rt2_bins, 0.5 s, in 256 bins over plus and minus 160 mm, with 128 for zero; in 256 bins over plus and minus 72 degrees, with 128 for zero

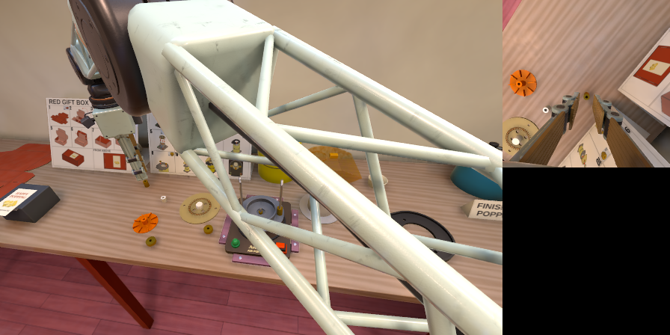R 735 823 73, 0 0 -100, 87 50 0, 31. Base. Camera 202 349 545, 77 13 -62, 14 -99 -3

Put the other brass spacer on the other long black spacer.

0 128 128 103 128 128 128 210 128 128 128
